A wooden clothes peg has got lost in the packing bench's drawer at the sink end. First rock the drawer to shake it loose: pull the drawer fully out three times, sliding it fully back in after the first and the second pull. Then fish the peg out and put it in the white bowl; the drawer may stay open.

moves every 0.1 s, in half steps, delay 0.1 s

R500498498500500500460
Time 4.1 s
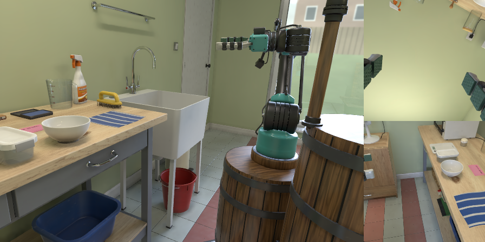C517 R528493476404507528474518405116

R495506497498500499460
R487516497493500498460
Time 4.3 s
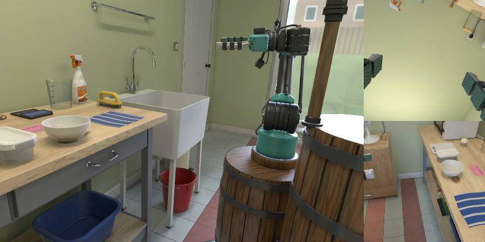C517 R528493476404507528474518405116

R472534495483502498500
R456556490472504495460
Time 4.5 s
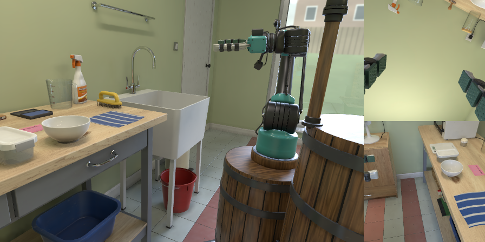C517 R526496476404509528474514405102

R441576486463506493460
R430592485455508493460
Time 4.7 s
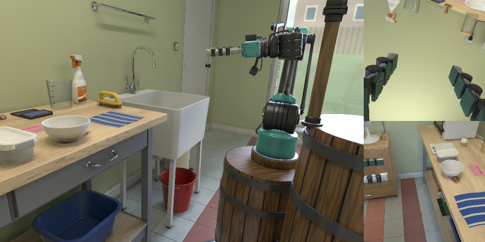C517 R521503475405514528472504404074

R425600482449508492465
R423602482447510493500
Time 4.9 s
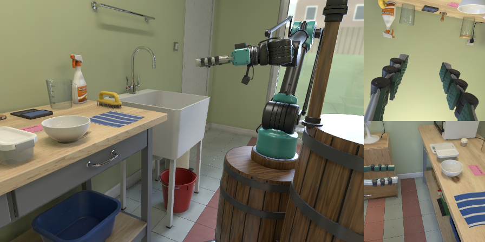C517 R513513474406520529469488406045

R423602482447512493500
R423600482445514493500
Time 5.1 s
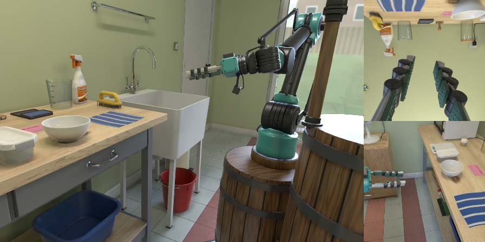C517 R505524472408527528465471411032

R423600482443516496500
R423602482443516496500
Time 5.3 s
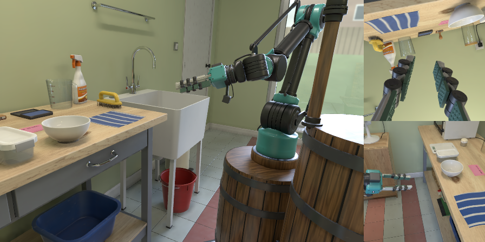C517 R497535470410534527459454421032

R423602482441518496500
R426600484442520498500
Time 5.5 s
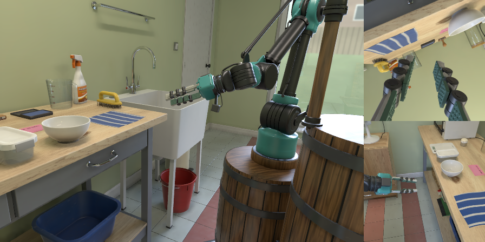C517 R488546469412540524455439434032

R425600482442522498500
R425600482440524501500
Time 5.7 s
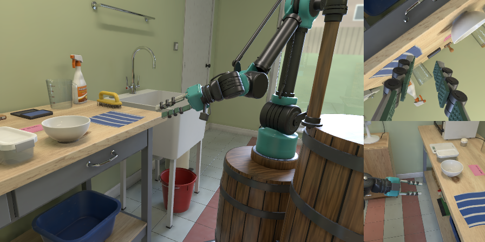C517 R480557467413544522451427453032

R424600484441524503500
R424598484441524503500
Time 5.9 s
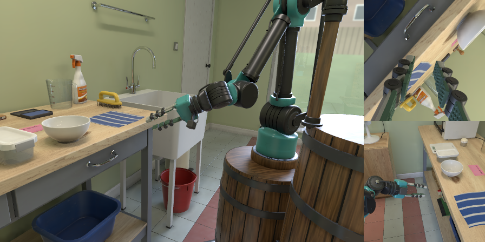C517 R472568465414548520448418475032

R430590485445524502500
R441580486451522502500
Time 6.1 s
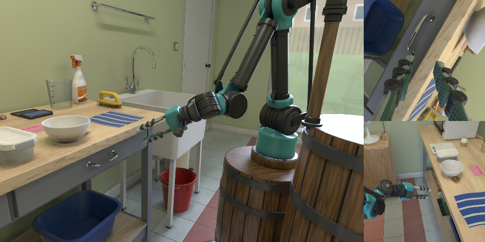C517 R464579463415550516449414497032

R456560490464516503500
R472536495476510502500
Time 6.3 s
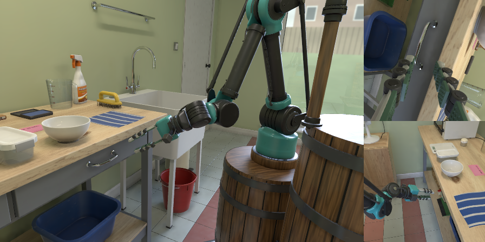C517 R457587462416552514450415516032

R487516497487506499500
R498504499
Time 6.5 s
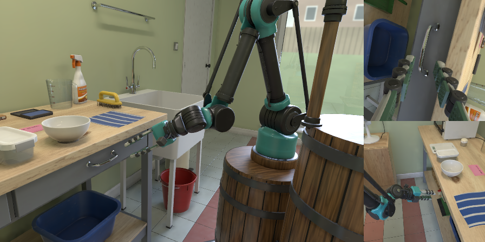C517 R455590462416552513452416524032

hold
hold
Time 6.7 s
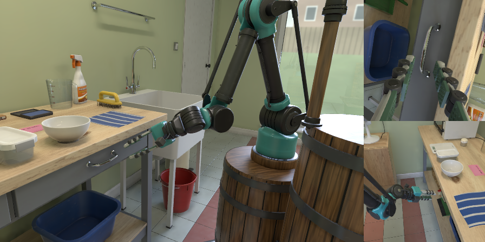C517 R454591461416553513451416525032

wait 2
R502496500
R504494499
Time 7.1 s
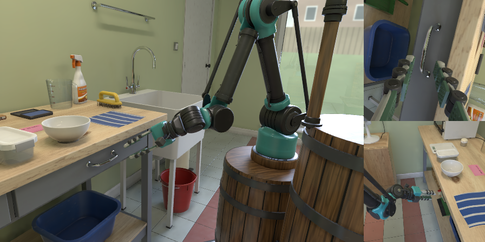C517 R454591461416553513451416524032

hold
hold
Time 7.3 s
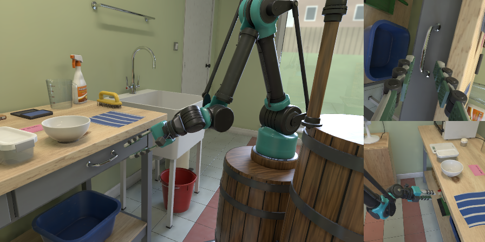C517 R455591461416553513451416524032

R500498500
R494502501
R484508504
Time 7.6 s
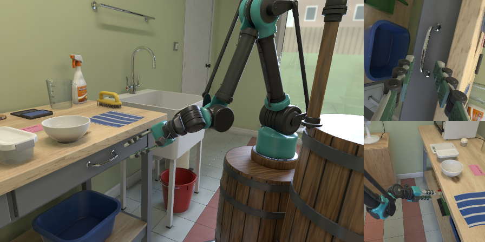C517 R455590461416553513451416524032

R468518506
R454528506
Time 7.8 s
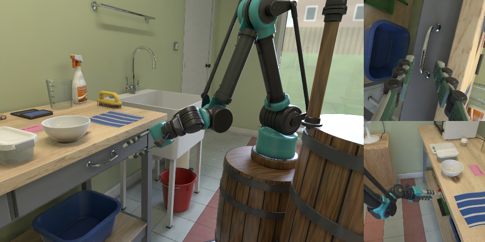C517 R453592462416553513451416524032

R438536508
R433540511
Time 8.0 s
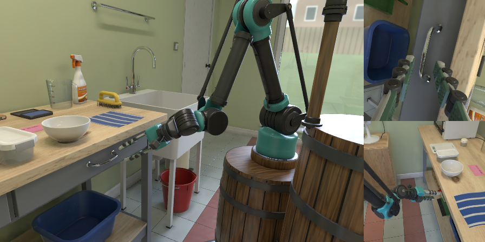C517 R448595462416553513451416524032

R441536511
R452526508
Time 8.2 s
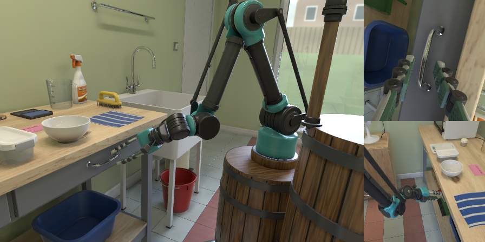C517 R440600463416553513451416524032

R468516506
R480510503
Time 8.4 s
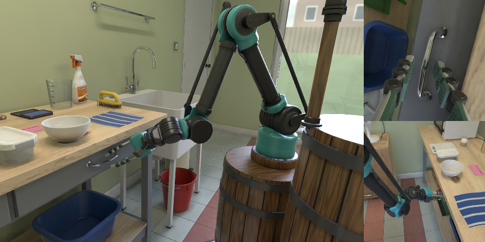C517 R435603464416553513451416524032

R492504500
hold
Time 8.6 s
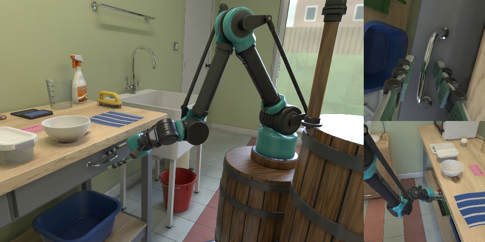C517 R432604465416553513451416524032

hold
R504496499500500500468
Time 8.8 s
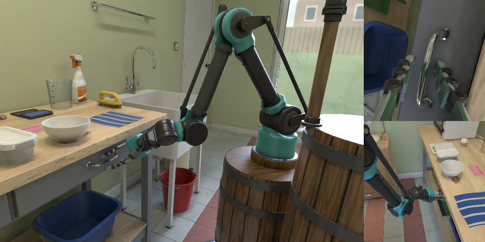C517 R432605465416553513451416524032

hold
hold
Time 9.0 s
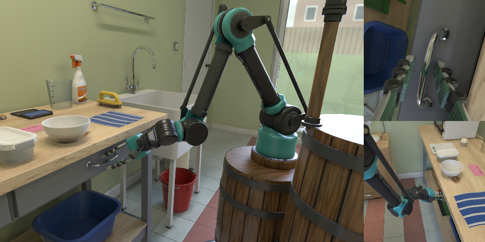C517 R432605464416553513451416524032

hold
hold
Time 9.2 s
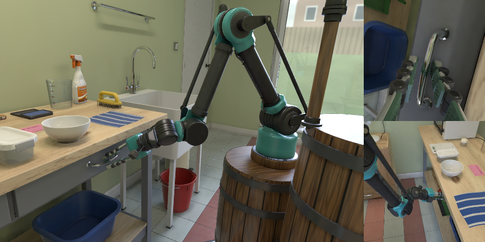C517 R432605464416553513451416524017

hold
R502500500500500500500
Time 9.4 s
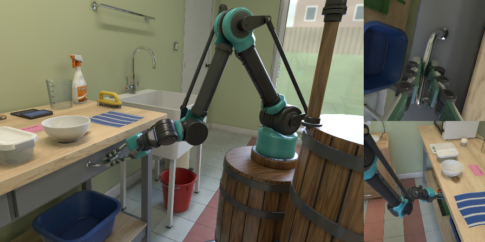C517 R432604465416553513451416524011

hold
hold
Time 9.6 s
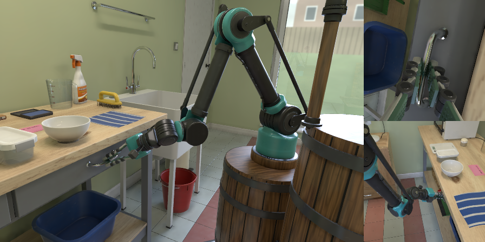C517 R432604465416552513452416525011

hold
R513500495501498498500
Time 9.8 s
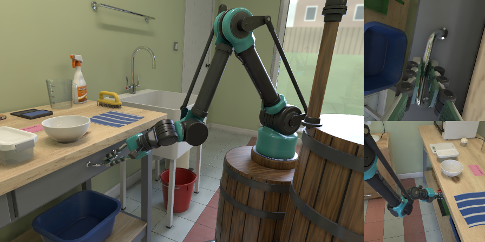C517 R432604465416552513452416526010

R528500487501498496500
R555500474500498492500
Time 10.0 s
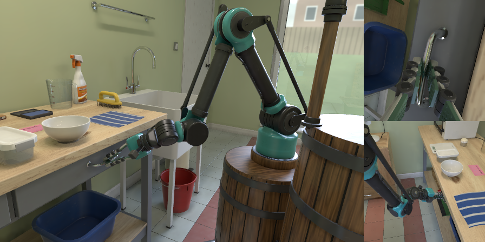C517 R433604464416552513452416526010

R581500461499498488500
R597500453497498486500
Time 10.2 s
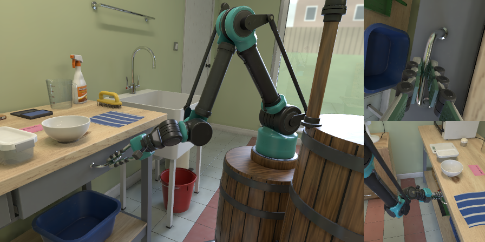C517 R438604461417554513451417527010

R599500450498498486500
R601500450498498486500
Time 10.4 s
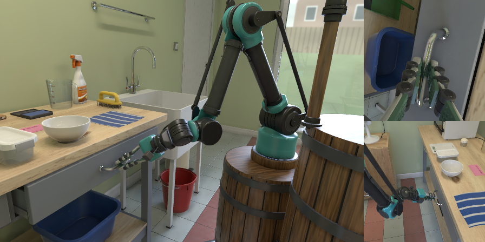C517 R448604456418557511448420529011

R601500450498498486500
R599500452497498486500
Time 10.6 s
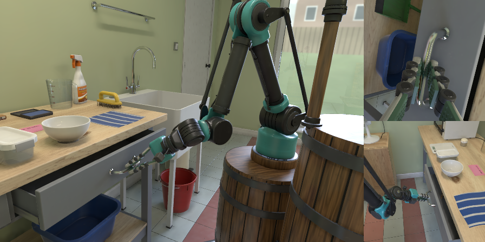C517 R458604451420560511445422530011

R599500452497496486500
R601500452498496486500
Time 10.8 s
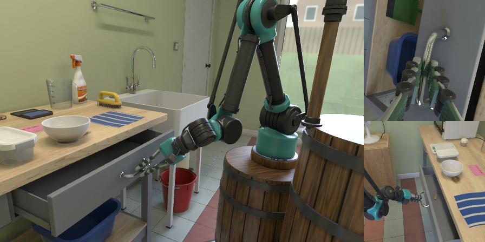C517 R469604446423563509443424532011

R601500452498498484500
R601500452498498484500
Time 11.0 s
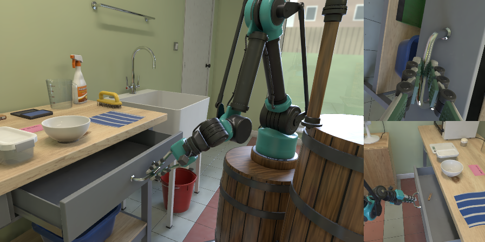C517 R479604441425565508440427533011

R599500452498496486500
R601500452498496486500
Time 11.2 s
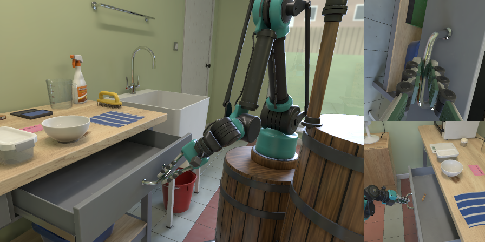C517 R486604437427568507438429534011

R599502452498496486500
R594502456497498486500
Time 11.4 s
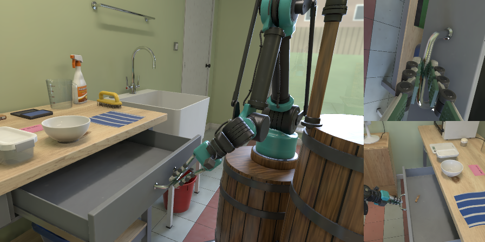C517 R499604431430571506435433535011

R583502460497498486500
R563502472499496488500
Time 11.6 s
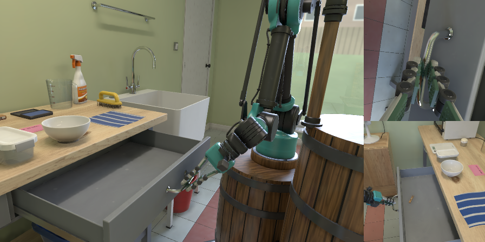C517 R508604426432573504433436537011

R546502480
R533502485502496493500
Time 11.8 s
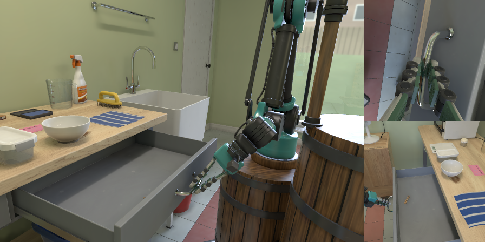C517 R514604423434575503431438537011

R528502489502496493500
R517502494
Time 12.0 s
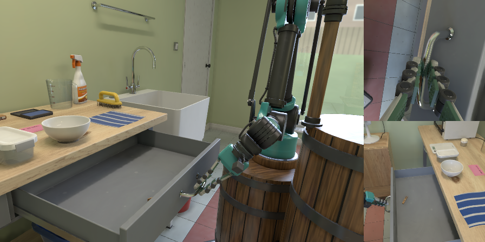C517 R517604422434575503431438537011

hold
hold
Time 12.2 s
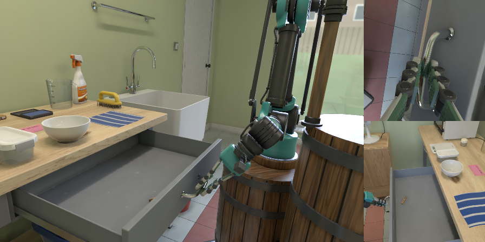C517 R518604421435576503431438537011

R495502505
R479502514503498497500
R448502530506498500500
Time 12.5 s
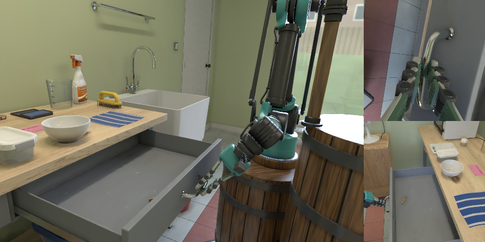C517 R517604421435576503430439537011

R422502542508498506500
R406502551508498508500
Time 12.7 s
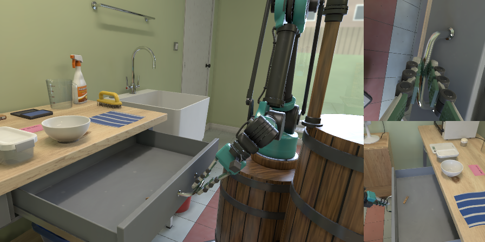C517 R513604424435576503430438537011

R400502552509498510500
R398502555509498510500
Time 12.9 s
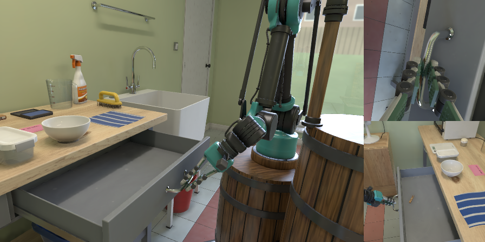C517 R503604429432573505432435536011

R398502555509498510500
R398502553509498510500
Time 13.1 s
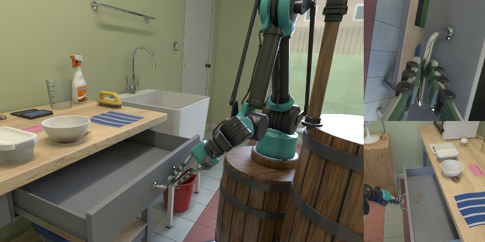C517 R492604434429571506435432534011

R398502553509498510500
R398500553509498510500
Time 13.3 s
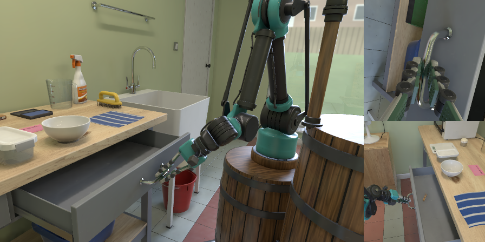C517 R482604439427568508438429533011

R396500553509498510500
R396500553509498510500
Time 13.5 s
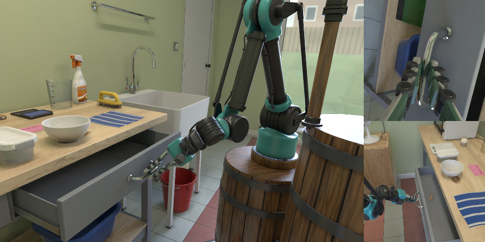C517 R471604445424565509440426532011

R398500553509496512500
R398500553509496512500
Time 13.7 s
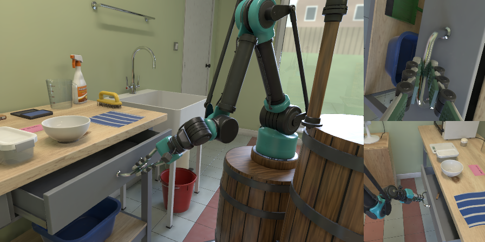C517 R460604450422562510443424531011

R400500552509498510500
R408500546508498508500
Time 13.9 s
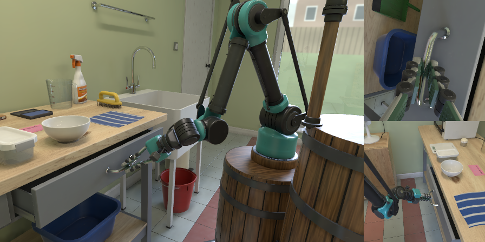C517 R450604456419558511447420529011

R422500541508498508500
R443500529
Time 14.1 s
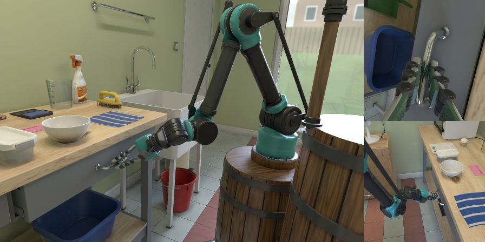C517 R440604461418555513450418527010

R467500517
R500500500
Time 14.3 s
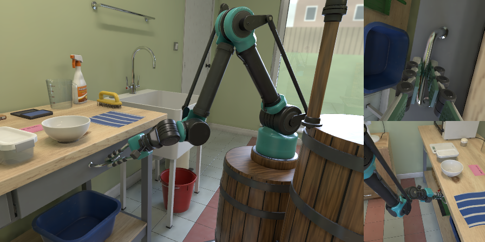C517 R433604464416553514452417526010

R524498488
R555498472500496494500
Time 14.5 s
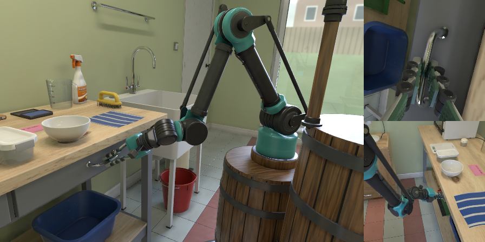C517 R432604465416553514452416526010

R586498456498496490500
R606498446497496488500
